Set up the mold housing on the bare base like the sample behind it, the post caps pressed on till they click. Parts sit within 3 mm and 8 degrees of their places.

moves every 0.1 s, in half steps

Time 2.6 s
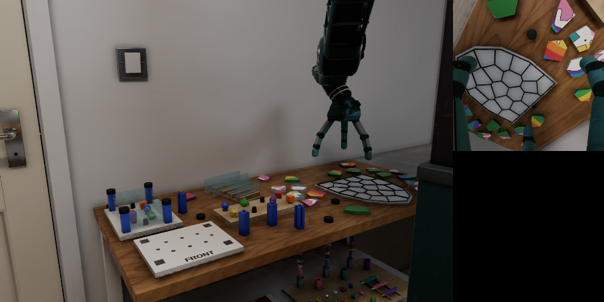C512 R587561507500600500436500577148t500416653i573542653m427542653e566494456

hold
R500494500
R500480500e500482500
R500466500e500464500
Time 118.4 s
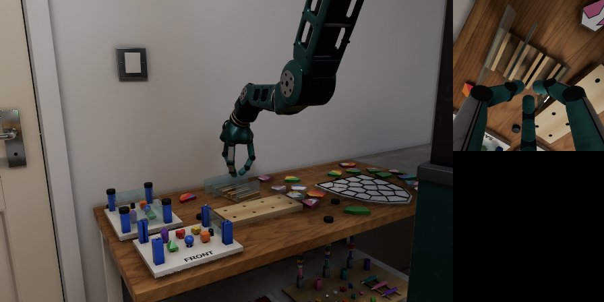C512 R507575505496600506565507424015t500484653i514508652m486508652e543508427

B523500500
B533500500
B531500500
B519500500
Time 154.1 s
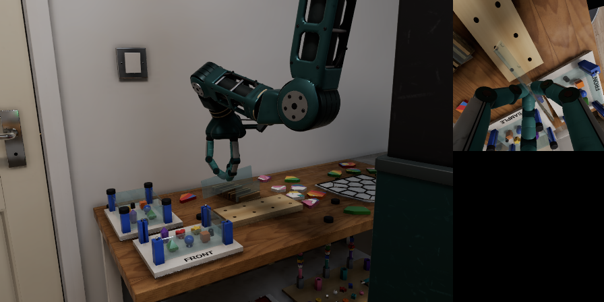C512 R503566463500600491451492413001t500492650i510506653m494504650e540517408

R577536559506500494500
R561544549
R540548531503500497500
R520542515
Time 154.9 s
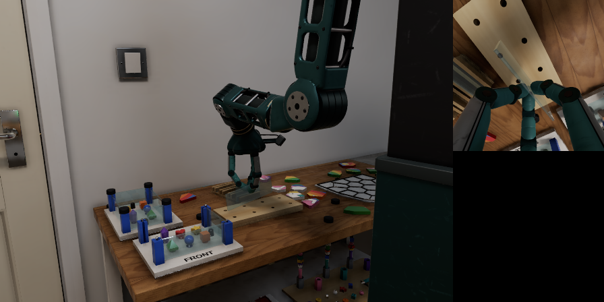C512 R515577472504600494451496413001t500492650i510506653m494504650e543517408

hold
R500504500
R500508500
R500512500
R502512501500502500500
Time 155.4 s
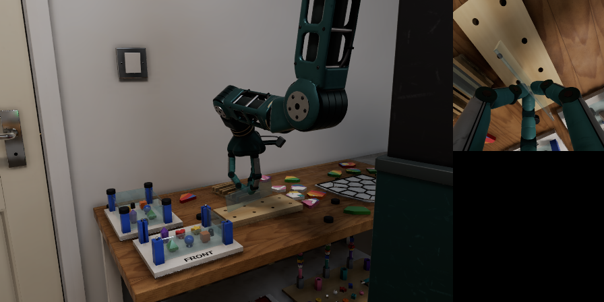C512 R515578472504600494451496413001t500492650i510506653m494504650e543517408

R504510501
R506508502
R506510502
R506510502
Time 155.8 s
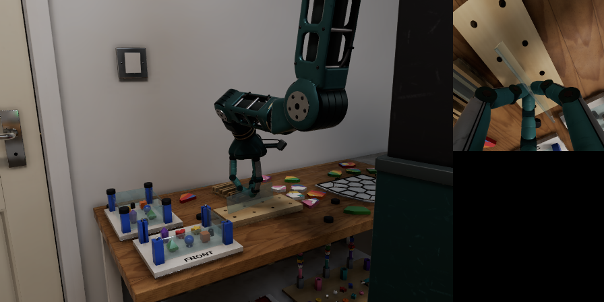C512 R516580473504600494450496414001t500492650i510506653m494504650e543517408

R503510503
R501508503
R502508501
R502506501
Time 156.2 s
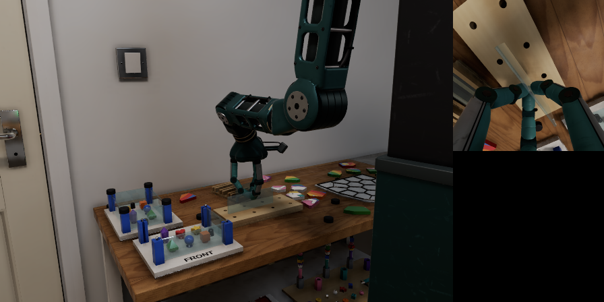C512 R516582473503600494450496414001t500492650i510506653m494503650e543517408

hold
hold
R500500500
hold
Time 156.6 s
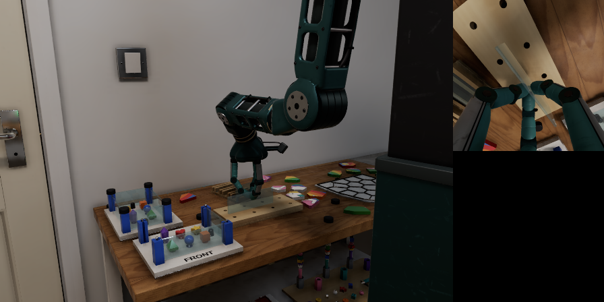C512 R516582473503600494450496414001t500492650i510506653m494503650e543517408

hold
hold
hold
hold
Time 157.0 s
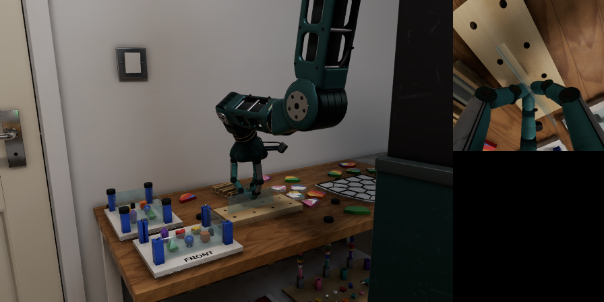C512 R516582473503600494450496414001t500492650i510506653m494503650e543517408

R500496500
R501486498
R495470496
R487458489
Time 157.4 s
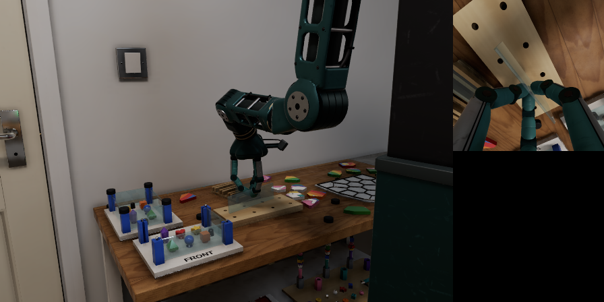C512 R516579473504600494450496414001t500492650i510506653m494503650e543517408

R466450476
R447452458
R424458444498502499500
R413466434
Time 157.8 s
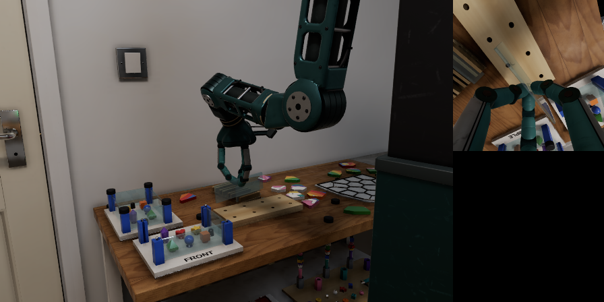C512 R506570465504600494450497414001t500492650i510506653m494503650e542517407

R406470429
R406474429499502502500
R406474429
R408476430501498504500
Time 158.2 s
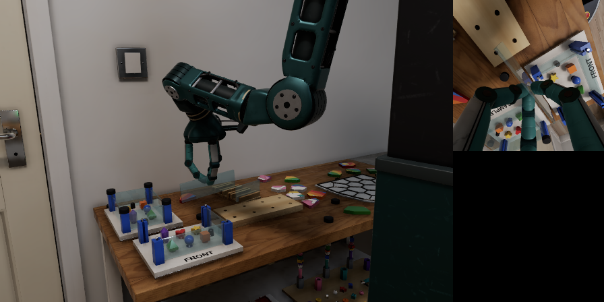C512 R487564451503600494448497414001t500492650i510506653m494503650e534516408

R415486434502496507500
R427502443500496506500
R450520461497502501500
R473532480494508494500
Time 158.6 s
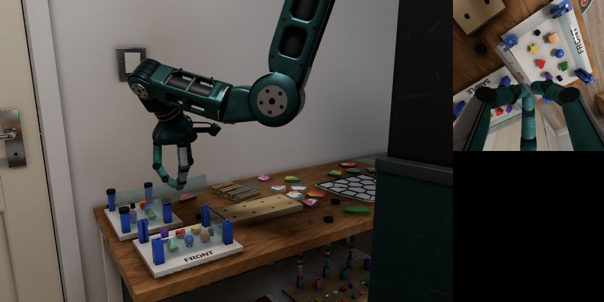C512 R473563440500600495451496413001t500492650i510506653m494503650e525514407

R491524495
R498510499
R502502501
hold
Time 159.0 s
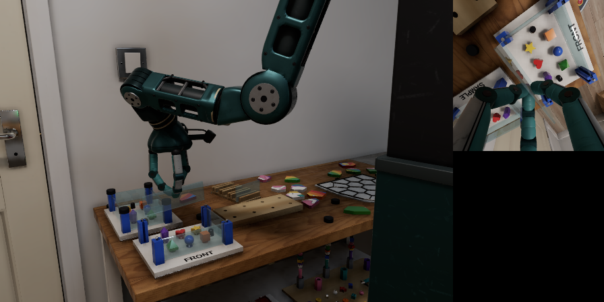C512 R471567438503600493447496415001t500492650i510506653m494503650e523513408

hold
R497504501496498505500
R497508503493498508500
R497510503492496512500
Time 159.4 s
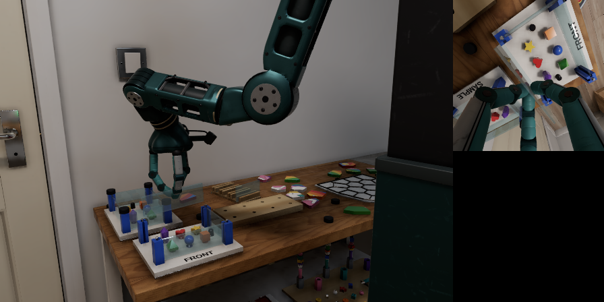C512 R471568438500600491448492415001t500492650i510506653m494503650e524513408

R497510503492496510500
R499510502
R502510501499500502500
R502508501
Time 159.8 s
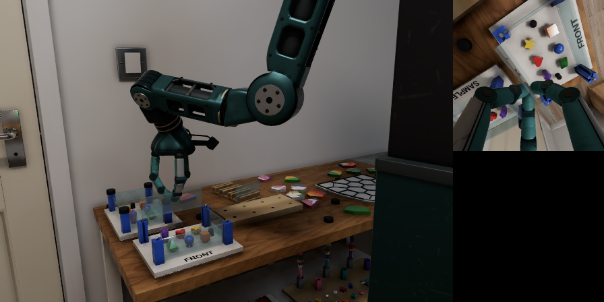C512 R470570439496599487450487414001t500492650i510506653m494503650e526514408

R503508503
R503510503
R504514501
R500500500
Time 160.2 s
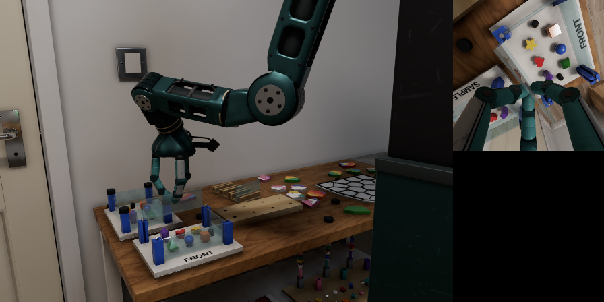C512 R470571439495599487450487414001t500492649i510506652m494503650e526514408

R502498501
hold
hold
hold
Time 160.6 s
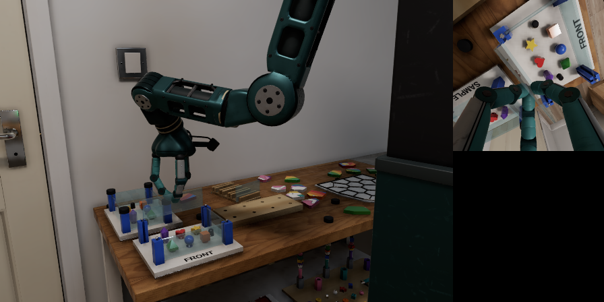C512 R470570439496599487450487414001t500492650i510506652m494503650e526514408

hold
hold
hold
hold
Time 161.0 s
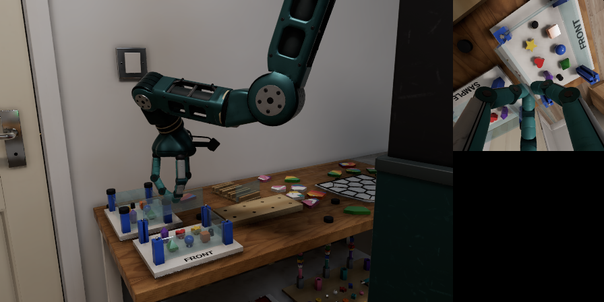C512 R471570439496599487450487414001t500492650i510506652m494503650e526514408

R501490498
R501480498
hold
R500494500
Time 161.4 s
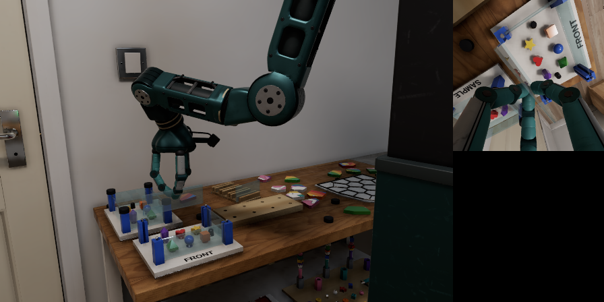C512 R471568439496599487450487414001t500492650i510506652m494503650e526514408

hold
hold
R501500498
R503504497499502502500
R505508493499504504500
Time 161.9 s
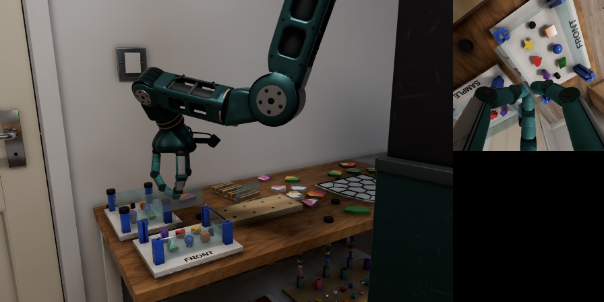C512 R471568438495599487450487415001t500492650i510506652m494503650e526514408

R504508495
R501508498
R500508500
R502508501
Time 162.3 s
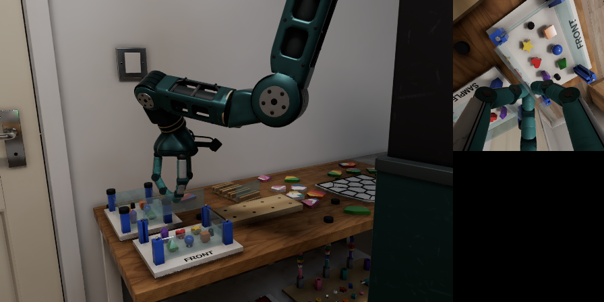C512 R471570438494599487449486415001t500492650i510506652m494503650e528514408

R504508501
R504510501
R502512501
R500510500
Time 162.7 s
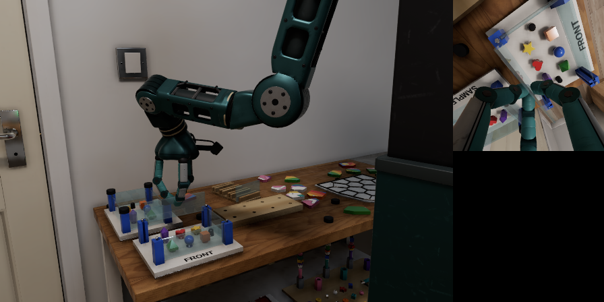C512 R472572438494599487449486415001t500492650i510506652m494503650e528515408

hold
hold
hold
R498508499501500498500
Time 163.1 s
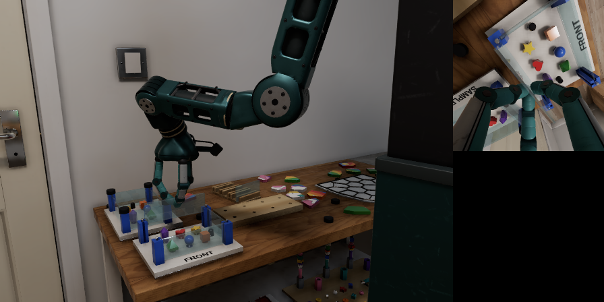C512 R472573438494599487449486415001t500492650i510506652m494503650e528515408

R496516501501500496500
R496526501501500496500
R496530501
R498530499
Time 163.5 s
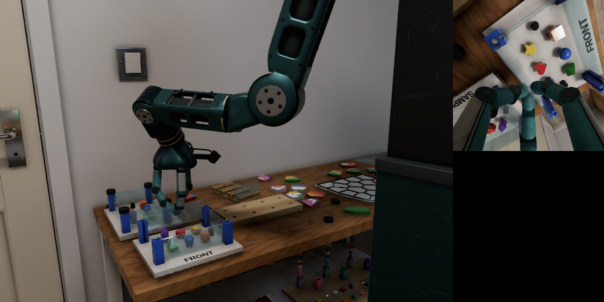C512 R471578438496599487448487415001t500492650i510506652m494503650e526514408

R500526500
R502520501
R500514500
R500506500
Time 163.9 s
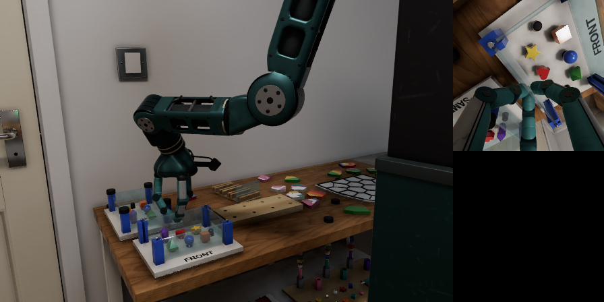C512 R471582438496599487448487415001t500492650i510506652m494503650e526514408

hold
hold
R500502500t500504498i487493492m507496495
R500504500t500499500i494496496m501499499
Rt500494502i501501499m494503502
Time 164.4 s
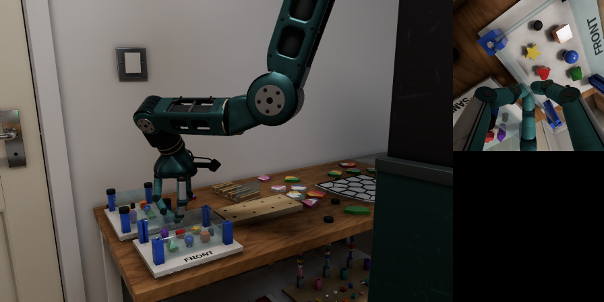C512 R471582438496599488448487415001t500492650i510506652m494504650e526514408

Rt500492503i503502500m492505503
Rt500492503i503502500m492505503
R500496500t500496501
R502492501t500499500m499501500
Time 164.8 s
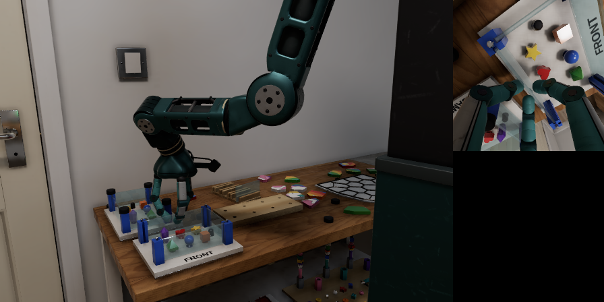C512 R471582438496599488448487415015t500483653i514508652m486508652e526514408

R502486501
R500476500
R502468501
R507462509501504498500
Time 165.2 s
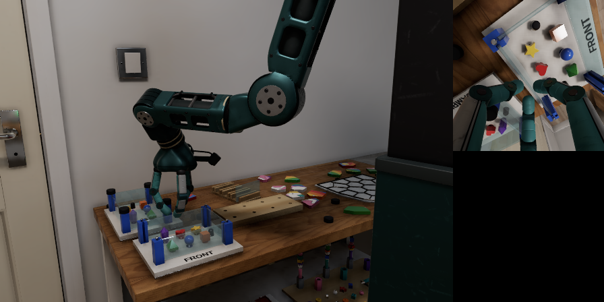C512 R471578438496599488449487415016t500483652i514508652m486508652e526514408

R517464523501508498500
R533474545501518496500
R551488566501526496500
R562496583504534495500
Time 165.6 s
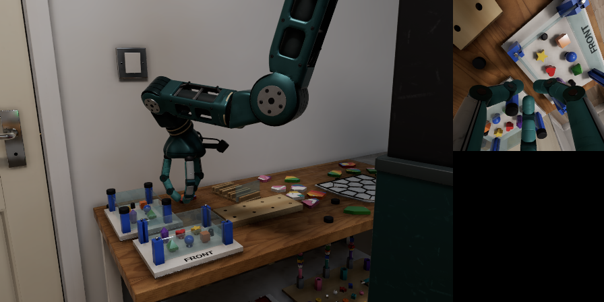C512 R477572447496599489439489422016t500483652i514508652m486508652e528514410

R568500591505536493500
R571500594506538494500
R571500594506538494500
R573500595506540496500
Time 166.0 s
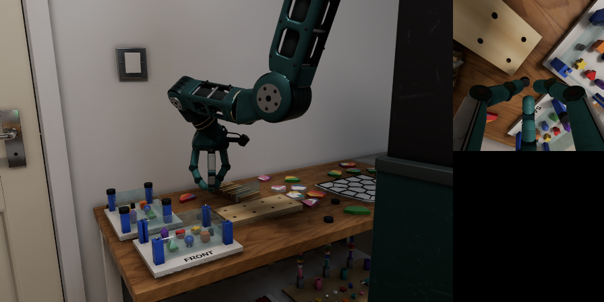C512 R492572466498600493420494440016t500483652i514508652m486508652e529513417

R570500596506540496500
R573500595506540496500
R569500594508538496500
R565504586508536496500
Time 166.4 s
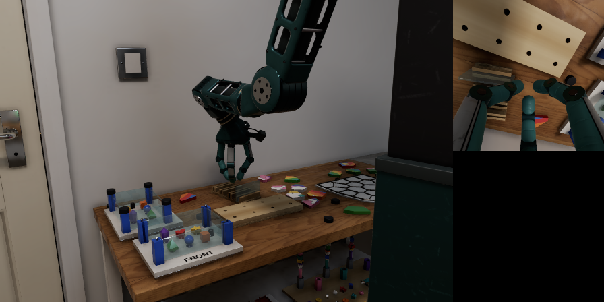C512 R507572486498600497406497465016t500483652i514508652m486508652e529510428

R557510575506530496500
R539520552503520497500
R523526531503512499500
R509520511
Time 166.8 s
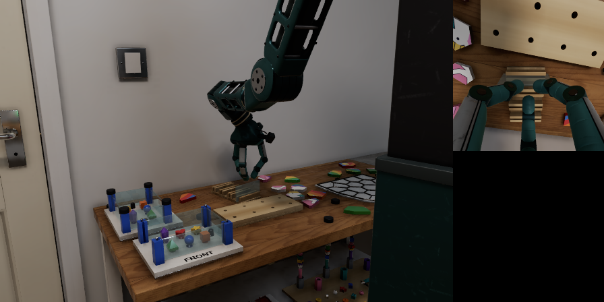C512 R516576498500600499402500481016t500483652i514508652m486508652e529506437

R501508503
hold
hold
R500518500
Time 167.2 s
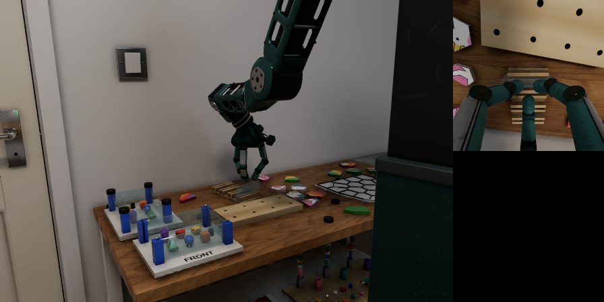C512 R516577498500600500402500481016t500483652i514508652m486508652e529506438

R502534501
R502536501
R500524500502500501500
R501512498
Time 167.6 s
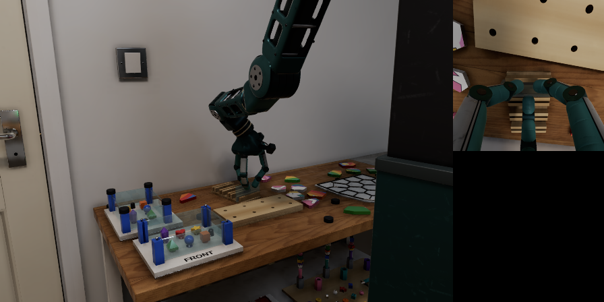C512 R516583498500600500402500481016t500483652i514508652m486508652e528505439

R501504498
hold
hold
Rt500503500i498499500m502499500
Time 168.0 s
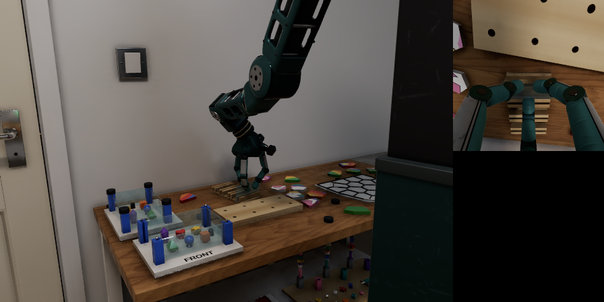C512 R516584498500600501402500481016t500483652i514508652m486508652e528505439

Rt500505500i496498500m504498500
Rt500505500i496498500
Rt500501500i499499500m501500500
Rt500504498i495497497m505497497
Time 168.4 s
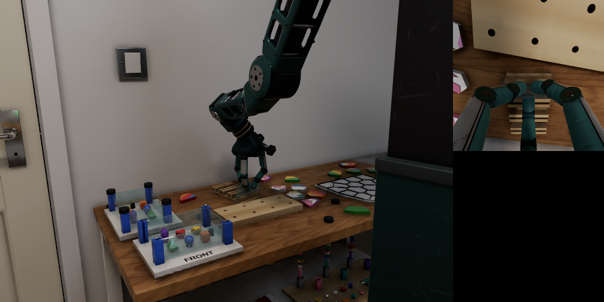C512 R516584498500600501402500481009t500488653i511506652m488507652e528505439

Rt500508496i490494494m510494494
Rt500511495i487492492m514492492
R500496500
R500490500t500507496
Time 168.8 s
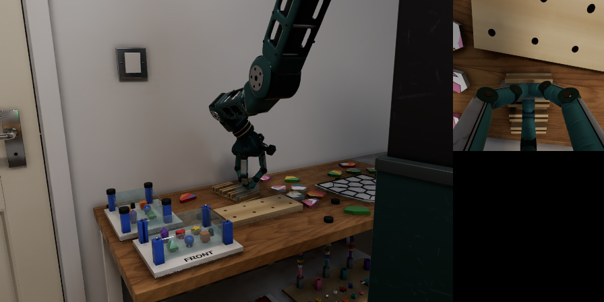C512 R516583498500600501402500481002t500492651i507504650m490506652e528505439

R500480500
R499470497
R494458492500496500500
R486450480500490500500
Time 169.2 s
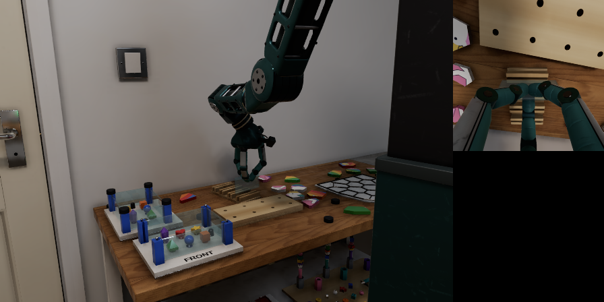C512 R515576497500600501402500479002t500492651i507504650m490506652e529507437

R470452453500476500500
R453458429497462501500
R438470404497452501500
R428478390499446502500
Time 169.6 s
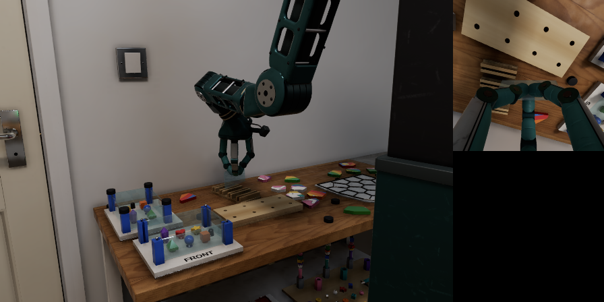C512 R507569484499600500409499458002t500492651i507504650m490506652e531512424

R424482383499444504500
R424482385499442504500
R426482385499442504500
R426484385499442504500
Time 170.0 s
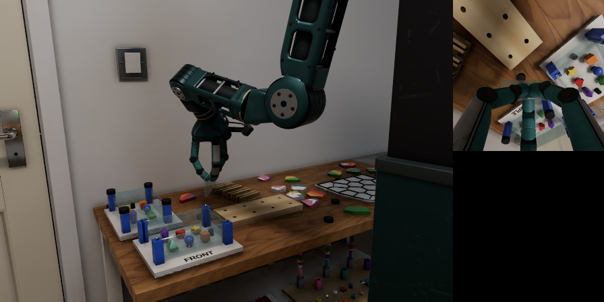C512 R490565457497600499437498422002t500492651i507504650m490506652e535516410

R424484385499444504500
R421482386498444506500
R421482386498444506500
R423486386499444504500
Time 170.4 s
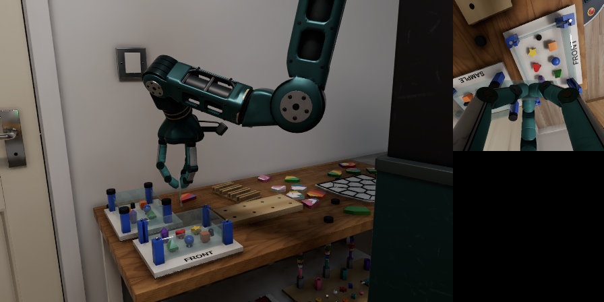C512 R474561434495600498473497404002t500492651i507504650m490506652e535516404

R429496395499448504500
R438508409499454504500
R457526436499468504500
R475538464499484504500
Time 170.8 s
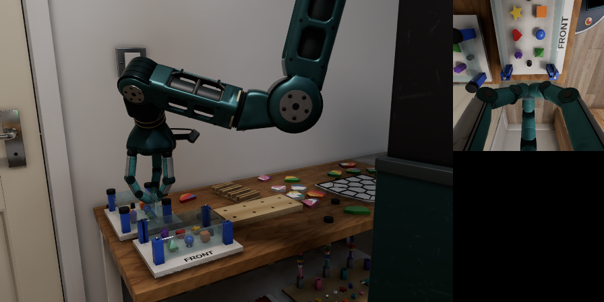C512 R463564417495600497501497400002t500492651i507504650m490506652e532516400

R489528488
hold
hold
R500500500
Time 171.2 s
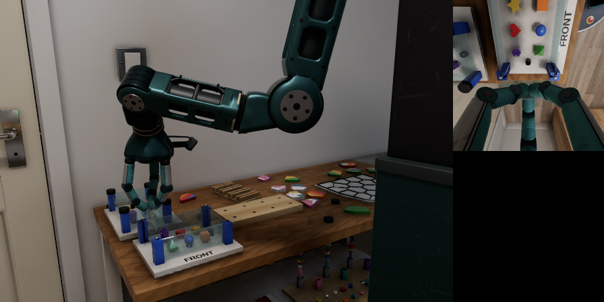C512 R463566416494600496501496400002t500492651i507504650m490506652e532516400

R500502500
R500506500
R500510500
R499512502
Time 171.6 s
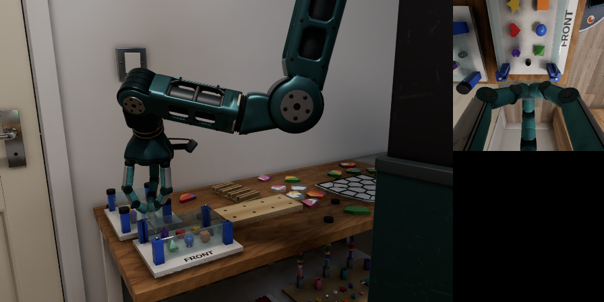C512 R462568416494600496501496400002t500492651i507504650m490506652e532516400

R499512502502498501500
R499510502
R500512500
R500512500
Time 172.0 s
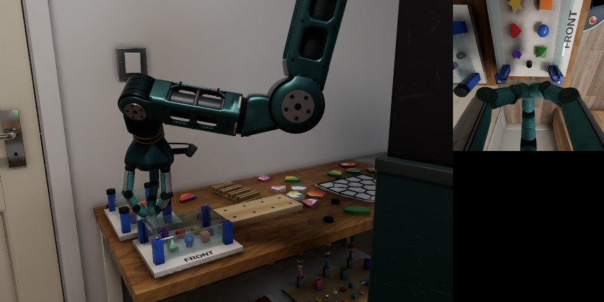C512 R462570417493600497502497400002t500492651i507504650m490506652e532516400

R500510500
R500506500
hold
hold
hold
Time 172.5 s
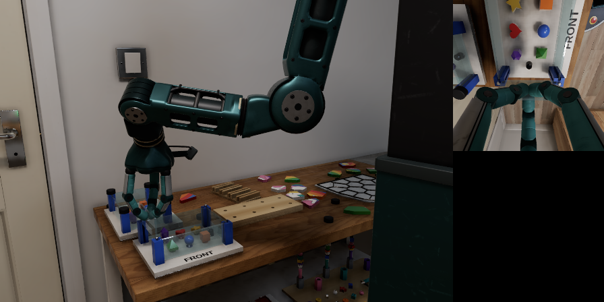C512 R462571417493600497502497400002t500492651i507504650m490506652e532516400

R500508500501500498500
R500518500
R498528499
R500534500502502501500
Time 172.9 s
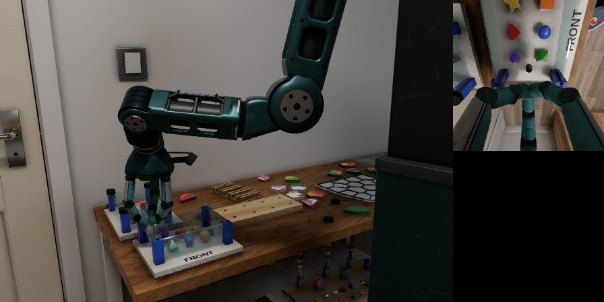C512 R462576416494600497502498400002t500492651i507504650m490506652e532516400

R500534500
R500530500
R500522500
R500514500
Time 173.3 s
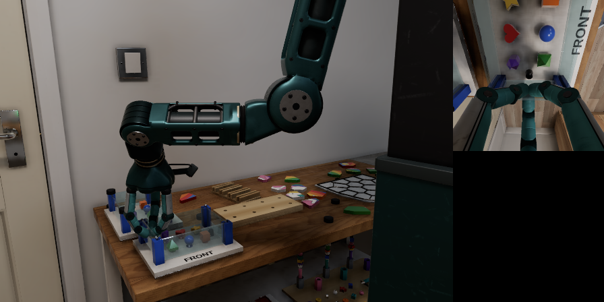C512 R462581417494600498501498400002t500492651i507504650m490506652e532516400

hold
R500502500
hold
hold
R500502500t500505497i493496495m511494493
